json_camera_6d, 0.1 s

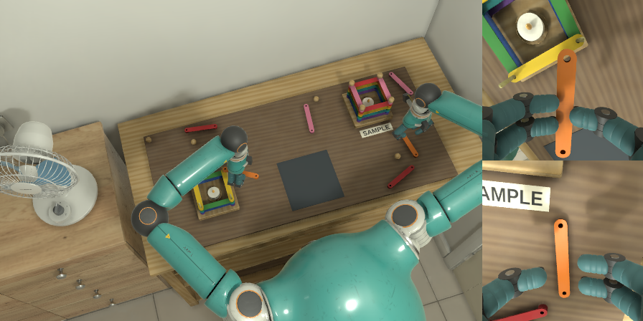R 544 -87 1682, 7 41 91, 91 -39 11, 28, tips 0 -23 130, 12 21 131, -12 22 130. L -1 40 1583, 7 41 91, 28 -88 38, 9, tips 0 15 129, 12 -11 131, -12 -11 131. Base. Camera 1585, -7 -42 -91
{"right": {"position": [0.544, -0.087, 1.682], "rotation": [-0.403, -0.822, 0.402, 0.913, -0.392, 0.113], "gripper": 0.028, "thumb": [0.000, -0.023, 0.130], "index": [0.012, 0.021, 0.131], "middle": [-0.012, 0.022, 0.130]}, "left": {"position": [-0.001, 0.040, 1.583], "rotation": [-0.957, -0.228, 0.180, 0.281, -0.883, 0.376], "gripper": 0.009, "thumb": [0.000, 0.015, 0.129], "index": [0.012, -0.011, 0.131], "middle": [-0.012, -0.011, 0.131]}, "base": [0.000, 0.000, 0.000]}

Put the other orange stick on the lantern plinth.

{"right": {"position": [0.544, -0.087, 1.682], "rotation": [-0.403, -0.822, 0.403, 0.913, -0.393, 0.112], "gripper": 0.028, "thumb": [0.000, -0.022, 0.130], "index": [0.012, 0.022, 0.131], "middle": [-0.012, 0.022, 0.130]}, "left": {"position": [-0.033, 0.041, 1.583], "rotation": [-0.990, -0.079, 0.115, 0.120, -0.905, 0.408], "gripper": 0.000, "thumb": [0.000, 0.012, 0.128], "index": [0.012, -0.009, 0.130], "middle": [-0.012, -0.009, 0.130]}, "base": [0.000, 0.000, 0.000]}
